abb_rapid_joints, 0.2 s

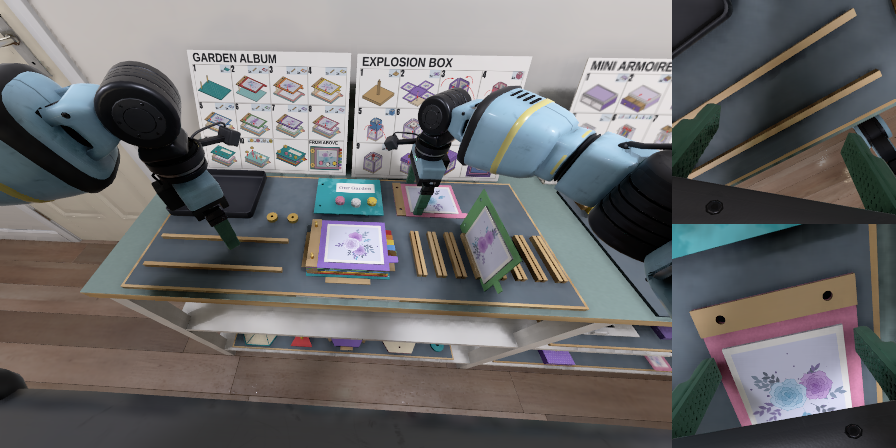R joints 122 21 -93 59 90 -85 -52, 663 -176 31, 0 0 -100, 100 0 0, 107. L joints 122 51 -79 115 93 -99 20, 474 231 117, 0 0 -100, -70 -71 0, 98. Torso joints 295. Base. Head 3 51. Camera 224 4 440, 63 3 -78, 5 -100 0
T_ROB_R: MoveAbsJ [121.6,20.7,-93.1,58.9,90.1,-85.5,-51.8], vmax, fine, tool0;
T_ROB_R: g_MoveTo 106.8;
T_ROB_L: MoveAbsJ [122.1,50.7,-79.3,115.0,92.6,-99.0,19.6], vmax, fine, tool0;
T_ROB_L: g_MoveTo 97.5;
Set_torso [295.2];
Set_base [0.0,0.0,0.0];
Set_head [2.9,51.1];

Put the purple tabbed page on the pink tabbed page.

T_ROB_R: MoveAbsJ [123.7,21.2,-91.9,61.9,90.6,-88.0,-49.4], vmax, fine, tool0;
Set_base [0.1,0.0,0.0];
